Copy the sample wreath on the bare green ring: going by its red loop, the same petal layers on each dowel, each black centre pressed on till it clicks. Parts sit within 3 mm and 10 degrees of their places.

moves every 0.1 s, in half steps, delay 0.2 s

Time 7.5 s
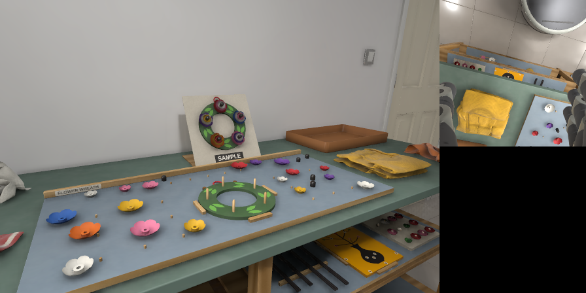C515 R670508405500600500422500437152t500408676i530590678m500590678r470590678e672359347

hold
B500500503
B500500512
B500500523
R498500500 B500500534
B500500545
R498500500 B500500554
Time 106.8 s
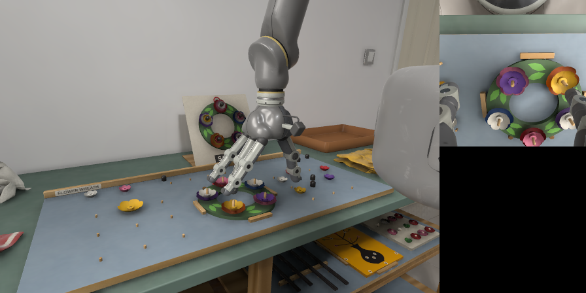C515 R527559394500600500408500460152t500409677i530616664m500590679r470625657e549399360

R492500501500502500500t500507500i500509492m500492500
R478500502500504500500t500511500m500489500
R455500506500506500500t500511500m500489500
R431500510500506500500t500509499m500490499
R415500510500508498500t500507499m500490499
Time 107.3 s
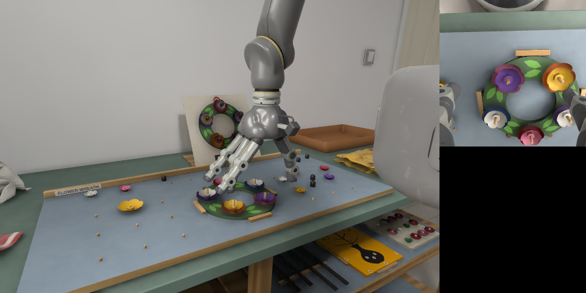C515 R521559395500600500407499463138t500418677i530619662m500579679r470625657e546400360

R403500511500508500500t500507499m500490499
R399500511500508500500t500507500m500489500
R398500513500508500500t500507500m500488500
R398500513502510500500t500508500m500487500
R398500513502510502500t500508500m500488500
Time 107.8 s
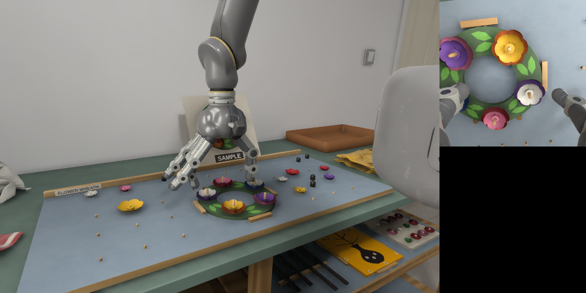C515 R495559398501600499404500471111t500428676i530619662m500563678r470625657e531407359

R398500513500508502500t500509500m500488500
R400500513500510500500t500509500m500488494e445538489
R398500513502510500500t500509500m500488490e445540487
R397500511502508502500t500510500m500487484e449542491
R401500511500508502500t500510500m500489488
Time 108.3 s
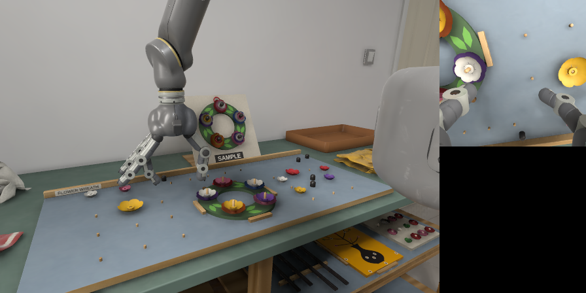C515 R466559402501600500402501481080t500439676i530619662m500542673r470625657e515417357

R400500513500508502500t500510499m500491492
R398500513502508502500t500511492m500497497
R398500513502508500500t500512488m500498499
R402500513t500512484m500499500
R409502512500502502500t500512488
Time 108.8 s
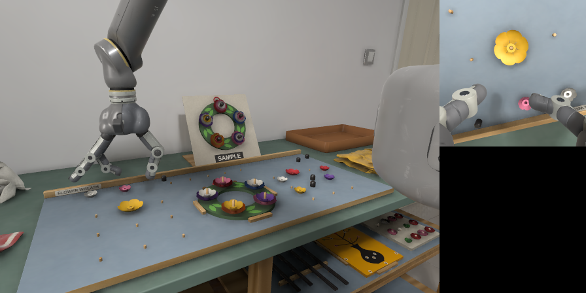C515 R438559405501600500401501489051t500456670i530619662m500531660r470625657e501434355

R419506511t500505498i500504496m500497499r500499501
R433520510502502502500t500497505i500502499m500496499r500496503
R443534509t500497501i500505495m500500501r500499500
R465538505t500501497m500501501r500501499
R488536503t500504495
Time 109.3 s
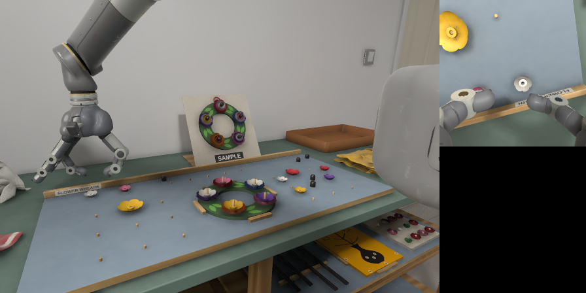C515 R416563407501600500400501491041t500463663i530620661m500528660r470622659e492461354

R498520502t500504497
hold
R500500502t500502500
hold
Rt500501500
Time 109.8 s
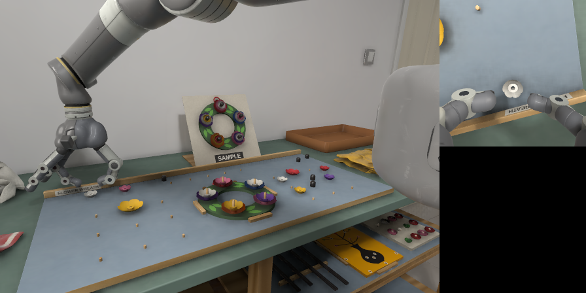C515 R415568408500600500400500491038t500467658i530624657m500529660r470625657e492467354

R500506500
R498516500
R498526500
R500530500
R500524502
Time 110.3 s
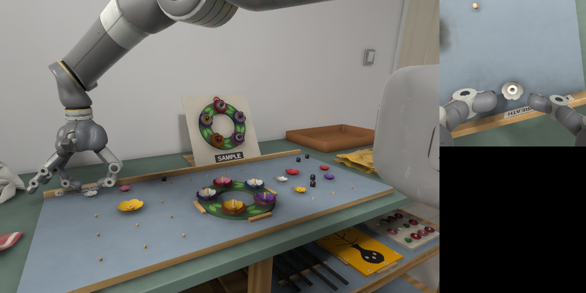C515 R415571408500600500400500491038t500468658i530624657m500529660r470625657e491471354

R500518502
R500510500
hold
Rm500501500
hold
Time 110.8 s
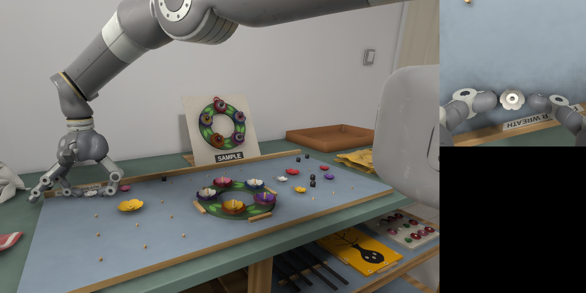C515 R415576408500600500400500491037t500468658i530624657m500529660r470625657e492475354

Rt500503500m500498500
Rt500505500m500495500
Rt500505500
Rt500504500m500495500
Rt500500499m500495500
Ri500499502m500498499r500498501
Rt500500499i500496504m500497498r500494505
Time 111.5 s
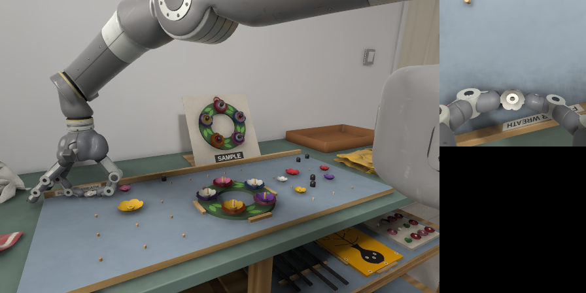C515 R415576408500600500400500491029t500472658i530624657m500524661r470625657e492475354

R500488500t500503499i500493506m500496498r500493506
R502472500500502500500i500493506m500497499r500493506
R514454503500506500500i500492506r500492506
R534444505500510500500i500492506r500493505
R558450507500514500500m500497499r500494504
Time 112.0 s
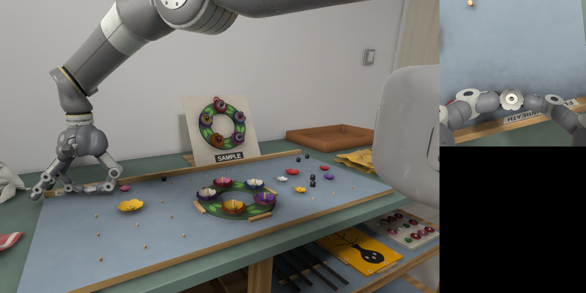C515 R416570408500600500400500493028t500472658i530617663m500523660r470616664e492467355

R577466509498518500500i500495503r500495503
R591478512498518500500
R607486516500522498500i500497502
R621494517500526498500
R629498516498528500500
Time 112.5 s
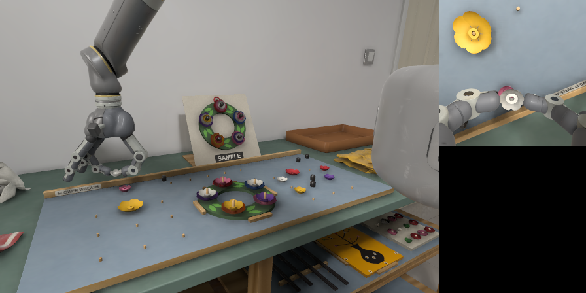C515 R438561411500600501401499510028t500472658i530609669m500523660r470608669e501438357

R629500518498528500500
R627500518498528498500
R627500516498528498500
R627500518500528498500
R623502517500526498500
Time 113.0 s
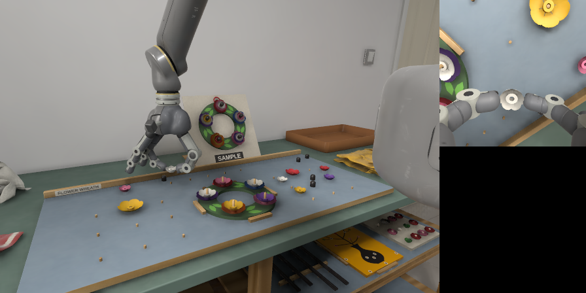C515 R474561416499600500407499537028t500472658i530608670m500523660r470608669e517421362

R607506514498522498500
R585510512498518498500
R553514509500512500500
R526516504500506500500
R508510501
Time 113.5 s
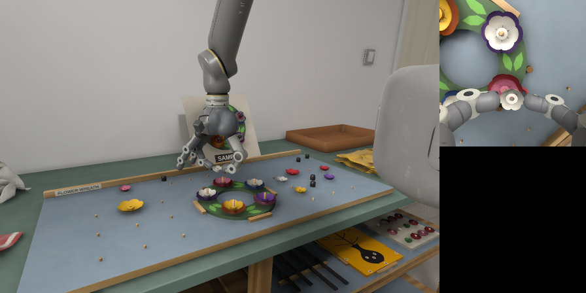C515 R500563420499600500416499554028t500472658i530608670m500523660r470608669e528416366

R502504500500500498500
hold
hold
R500504500
R502508500
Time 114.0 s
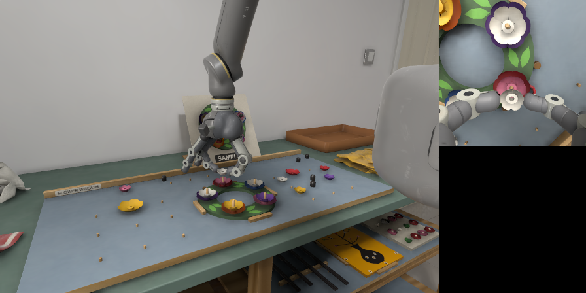C515 R501565420500600500416500555028t500472658i530608670m500523660r470608669e528417367

R500508500
R500506500
hold
R500502500
R500504500
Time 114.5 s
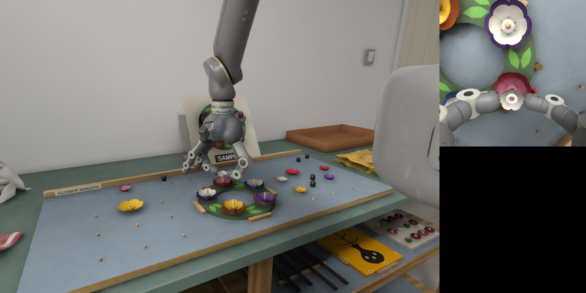C515 R501566420500600500416500555028t500472658i530608670m500523660r470608669e528418367

R500506500
R500506500
R500506500
R500506500
R500504500
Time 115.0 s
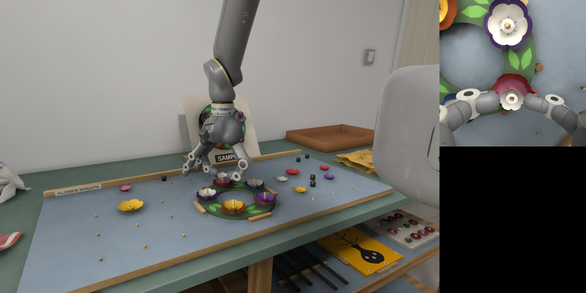C515 R501568420500600500416500555028t500472658i530608670m500523660r470608669e527419368

R500502500
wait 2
Rt500502499
Rt500501500m500499500
Rt500499500m500501500
Rt500498500m500502500
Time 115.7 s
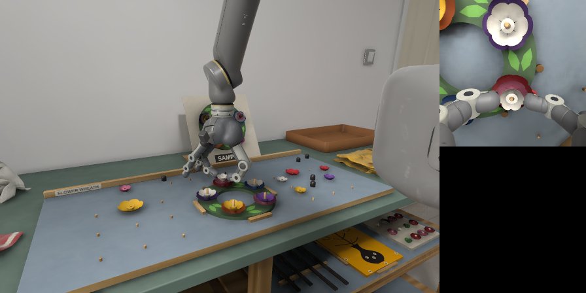C515 R501568420500600500416500555028t500472658i530608670m500523660r470608669e527419368

Rt500496500m500503500
Rt500496500m500504500
Ri500503498m500504500r500503498
Rt500499500i500510493r500509494
Ri500513491r500512492
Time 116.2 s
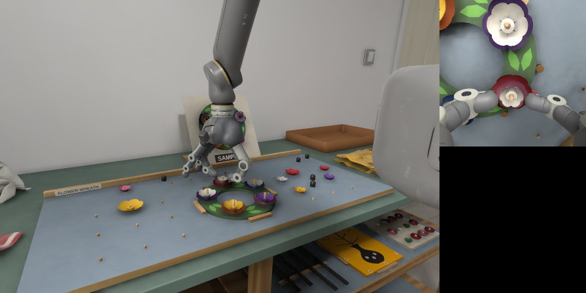C515 R501568420500600500416500555036t500468658i530608670m500527660r470608669e527419368

Ri500512491r500511492
R500498500i500507494r500507494
R500488500i500504496r500504497
R498476500i500502498r500505496
R482474498500494500500r500504496
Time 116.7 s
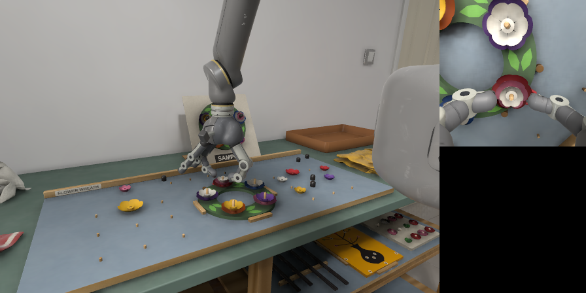C515 R501568420500600500416500555038t500468658i530622660m500529660r470620661e527418368

R462480497500486500500i500503497e483496484
R432486496500480500500i500505496r500501499
R406490495500476500500r500504496
R390496494500474500500
R384498493500474500500r500504496
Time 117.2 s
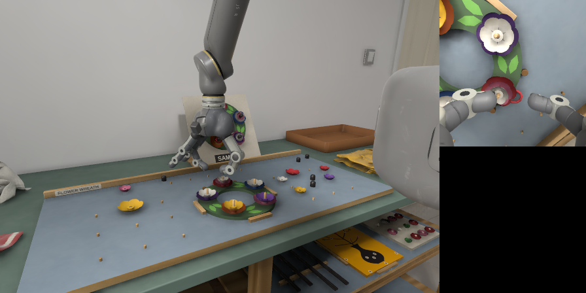C515 R490562419500600500410500544038t500468658i530621660m500529660r470622660e522419364

R380500493500472500500
R380500493500472500500
R382504493500474500500
R384506495502474502500
R396512495502476502500
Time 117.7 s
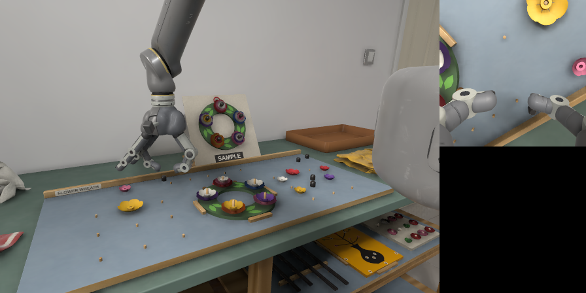C515 R457562417501600500402501519038t500468658i530623658m500529660r470622659e508433362

R416518494500480502500
R448524497500486502500
R476524500502492502500
R492514499502496502500
hold
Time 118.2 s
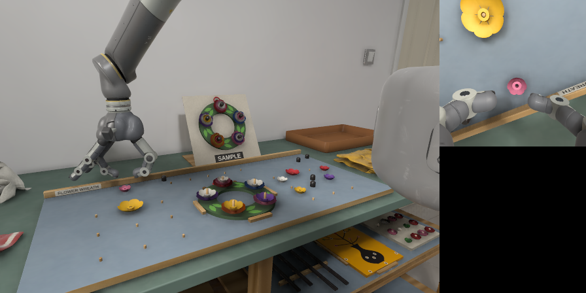C515 R435567416501600500400501501038t500468658i530623658m500529660r470622659e500449361

hold
hold
R500510502
R500520502
R500528502
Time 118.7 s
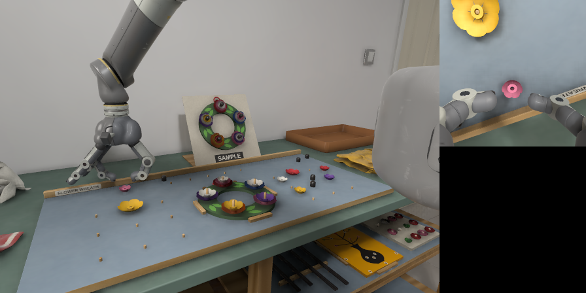C515 R434568416500600500400500500038t500468658i530623658m500529660r470622659e500450361

R500528502
R500524500
R500516500
R500506500
hold
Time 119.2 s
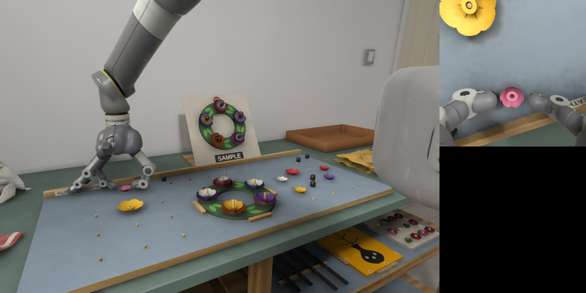C515 R434575417500600500400500500038t500468658i530623658m500529660r470622659e499455362

hold
Rt500506500i500501499m500495500r500503498
hold
Rm500495500
Rt500503500i500502498m500495500
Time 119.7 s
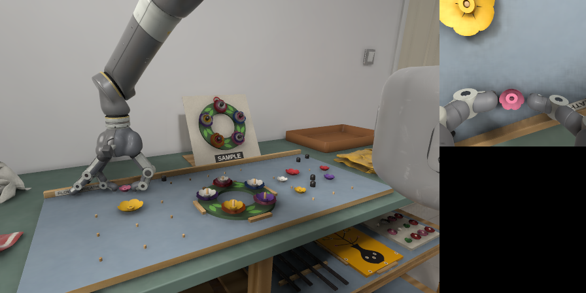C515 R434576417500600500400500500031t500471658i530623659m500526660r470623658e499455362

Rt500498500m500498499
Rt500499499i500499501m500497498r500495505
R500494500t500500499i500497503r500493506
R500482500t500503499i500496504m500496499r500493506
R508464501500506500500i500496503m500497500r500494505
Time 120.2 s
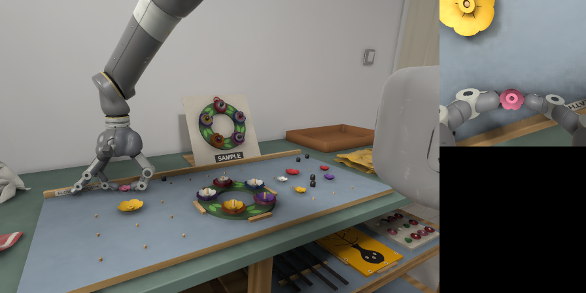C515 R434575417500600500400500500029t500471658i530621661m500524659r470621660e499455362

R520448500500516500500i500496503r500494505
R542448500500528500500
R568458500498538500500r500499501
R592470500498546500500r500501499
R608482500500552498500
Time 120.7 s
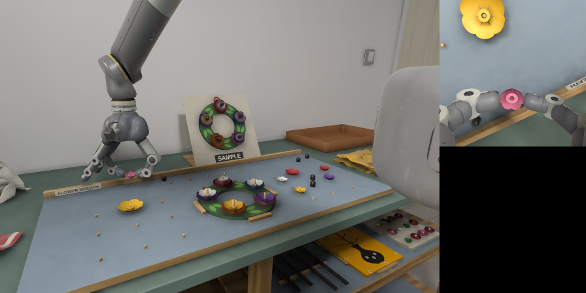C515 R443563416499600500402499520028t500472658i530612667m500524660r470614666e504439361

R617490499498558498500
R617496499498560500500e533446493
R618500501498562500500
R618500501498562498500
R618500501498560498500
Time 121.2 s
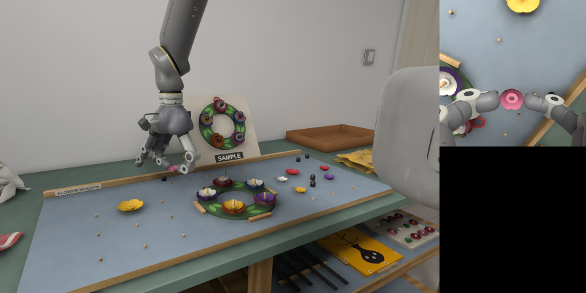C515 R475561416499600500428499570028t500472658i530612668m500524660r470612668e514421359

R616500501500560498500
R617500499500558498500
R617502499498554500500
R606504500498550500500
R590506500500544498500
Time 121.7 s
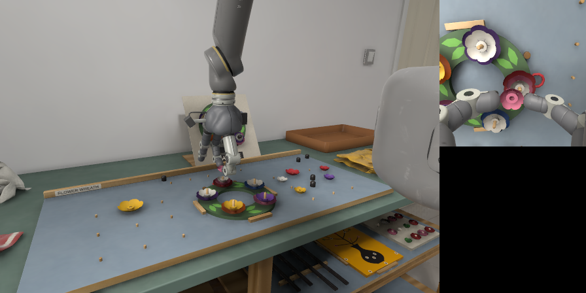C515 R511561417499600500483500599028t500472658i530612668m500524660r470612668e525412360

R562512500500532498500
R534516499498520500500
R516514501500510500500
R506506501500504498500
hold
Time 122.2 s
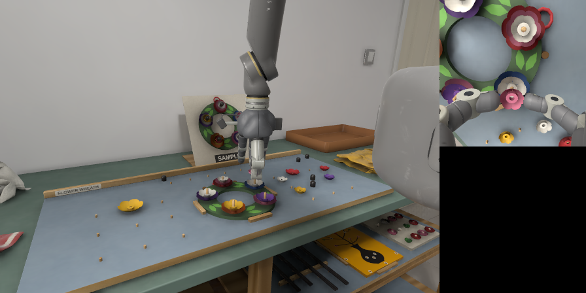C515 R524564417500600500506500600028t500472658i530612668m500524660r470612668e529412363

hold
hold
R500504500
R500508498
R500510498
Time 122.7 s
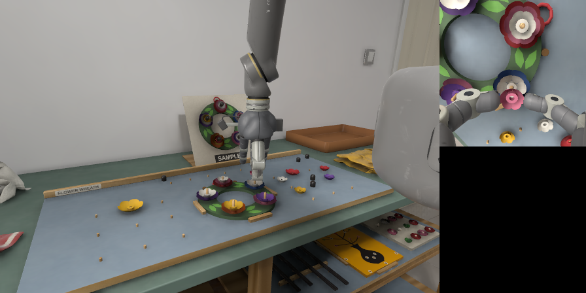C515 R524565417500600500506500600028t500472658i530612668m500524660r470612668e529412363

hold
R500504500
R500504500
R500506500
R500506500
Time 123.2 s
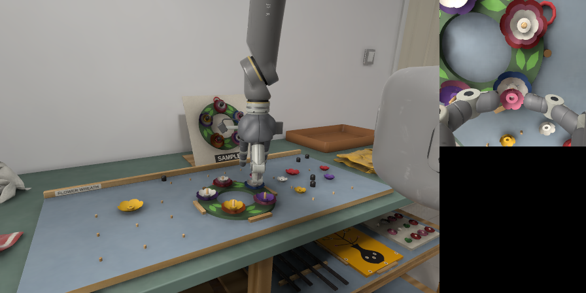C515 R524567416500600500506500600028t500472658i530612668m500524660r470612668e529414364

R500506500
R500506500
R500504500
R500504500
hold
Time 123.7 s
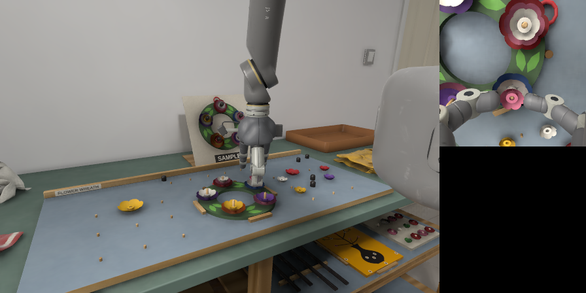C515 R524568416500600500506500600028t500472658i530612668m500524660r470612668e528415365

hold
hold
Rt500501499i500502499m500498499r500502499
Rt500501500i500501500m500499500r500501500
Rt500498500m500502500
Rt500497500m500503500
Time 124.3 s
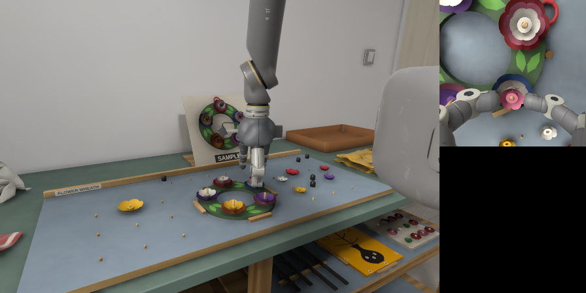C515 R524568416500600500506500600028t500472658i530612667m500524660r470612667e528415365

Rt500495500m500504500
Rm500504500
Rt500499500i500507495r500507495
Ri500510492
hold
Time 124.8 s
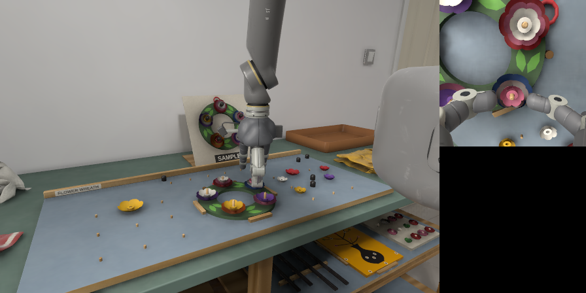C515 R524568416500600500506500600038t500468658i530612667m500529661r470612668e528415365

Ri500509493r500505496
R500496500i500505496r500505496
R500492500i500505496r500505496
R500484500500510500500r500505496
R502478500500526500500r500505495
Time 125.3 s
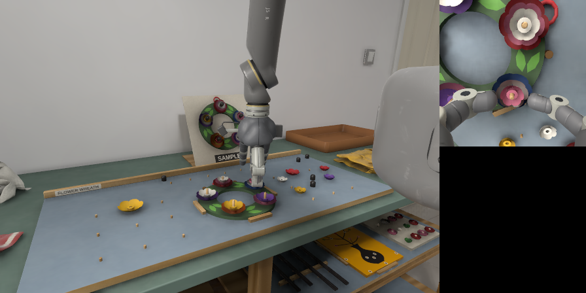C515 R524568416500600500506500600037t500468658i530623658m500529661r470619662e528414365

R509478507500540500500
R519482514500548500500i500502498r500504496
R530488523500554500500r500503497
R539494530500560500500r500503497
R549498535500564500500i500503497
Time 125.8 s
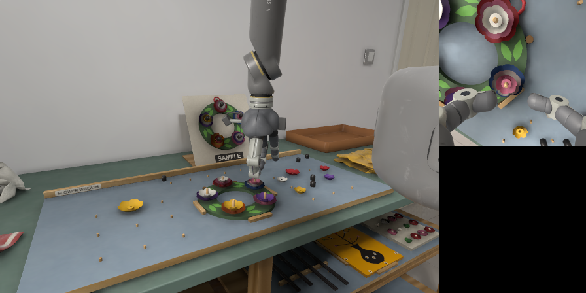C515 R528562419500600500544500590037t500468658i530623659m500529661r470620661e527413362

R555500537500564500500r500503497
R555502539500562500500r500506495
R549508535500560500500
R540516528502556500500r500505496
R528522519502552500500r500503497
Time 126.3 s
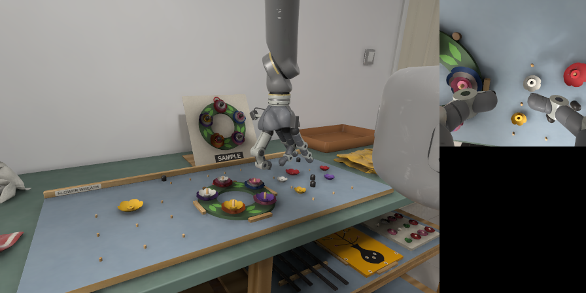C515 R542563430500600499588501547037t500468658i530622659m500529661r470622660e527419368

R515520511500540500500
R506518505500526498500
R502512500502514498500
hold
R500500500
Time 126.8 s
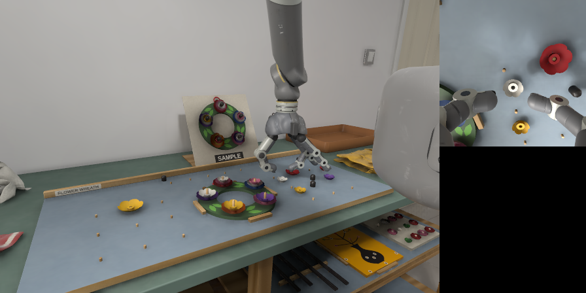C515 R546568432500600500599500515037t500468658i530622659m500529661r470625657e525425370

R500500500500500500500
hold
R500504500
R502512500500502500500
R502522500
R500530500500502500500
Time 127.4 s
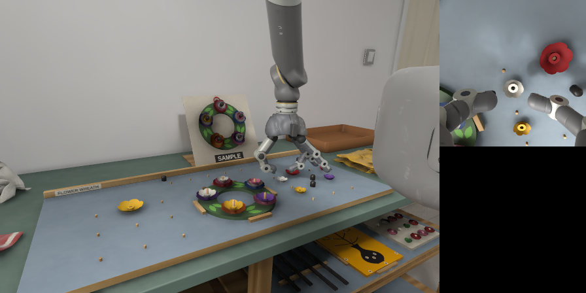C515 R546569432500600500599500514037t500468658i530622659m500529661r470625657e525426371

R500528500500502500500
R502520500
R500512500
hold
hold
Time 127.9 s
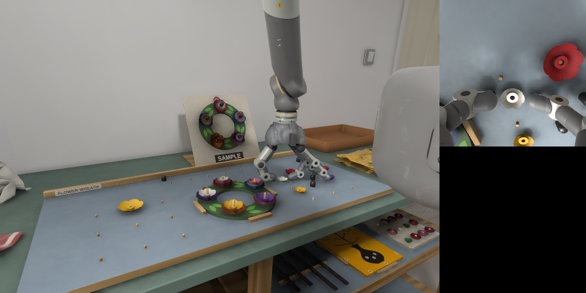C515 R546576432500600500599500513037t500468658i530622659m500529661r470625657e525430374

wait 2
Rt500505500i500502498m500495500
hold
Rt500505500m500495500
Rt500503500i500503497m500495500
Rt500499499i500503497m500498499r500499501
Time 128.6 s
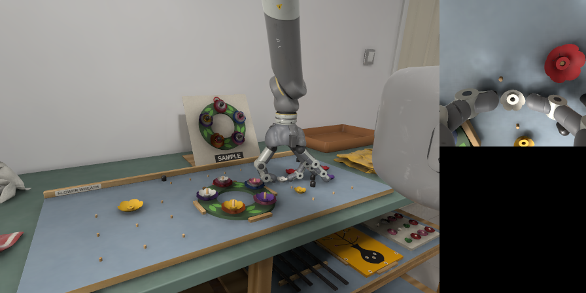C515 R546576432500600500599500513030t500472658i530621660m500526660r470625657e524430374

Rt500500499i500499500m500497498r500494505
R500492500i500498502r500493506
R502478500t500502499i500497502m500496499r500492506
R497460492500494500500i500499501r500492506
R490444479500488500500i500499500m500497500r500492506
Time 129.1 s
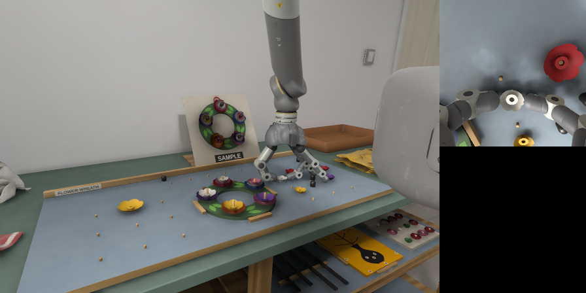C515 R546573432500600500599500513029t500472658i530617664m500524659r470618662e525428373

R476442456500484500500i500501499r500493505
R463458426500482500500e483442442
R450476405500480500500t500503500i500496503r500497502e478448438
R443490394498478500500e482454438
R447500397498480500500
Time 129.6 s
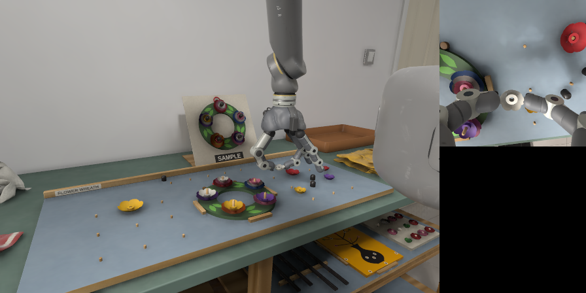C515 R538561417500600501596500529028t500472658i530615665m500524660r470609669e522413359

R454506409498482500500
R466512435498484500500
R479518462498488500500
R491516483498494500500
hold
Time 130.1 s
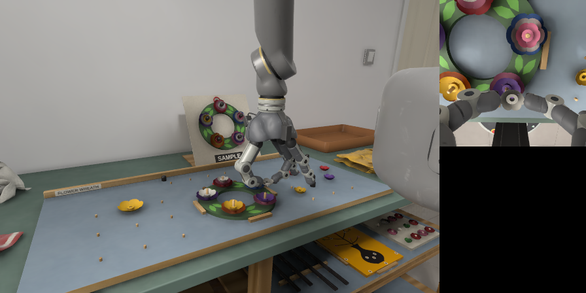C515 R527563395500600500590500544028t500472658i530611668m500524660r470608669e519407349

hold
R500500500
hold
R500502500
R500506500
R498508500
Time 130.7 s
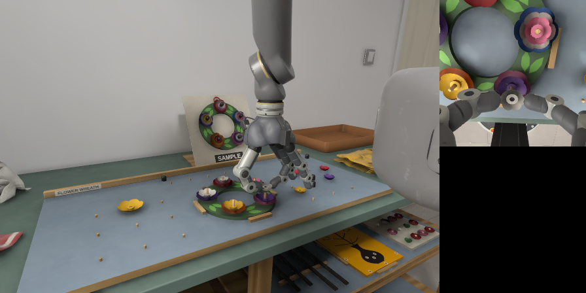C515 R527565395500600500589500545028t500472658i530611668m500524660r470608669e519408350

R498508500
R500506498
R500504498
R500504500
R500504500
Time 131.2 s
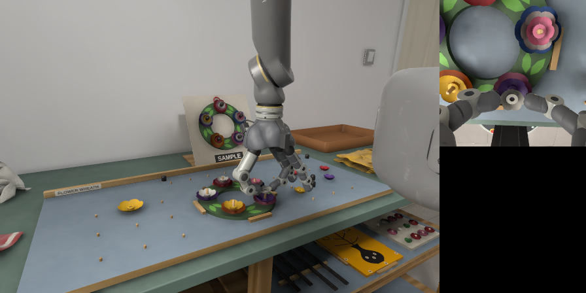C515 R527566394500600500589500545028t500473658i530611668m500524660r470608669e519409351

R500506500
R502506500
R500506500
R500504500
R500502500
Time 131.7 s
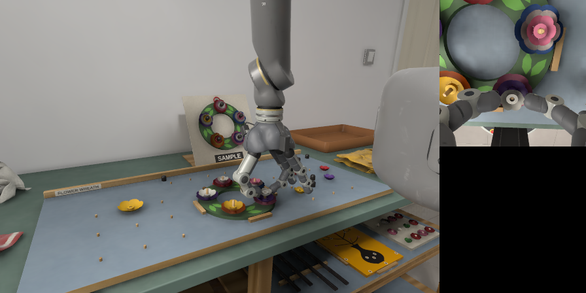C515 R527568394500600500589500545028t500473658i530611668m500524660r470608669e519410352

R500502500
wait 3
Rt500501499m500498499
Rt500501500m500499500
Rt500498500m500502500
Rt500497500m500503500
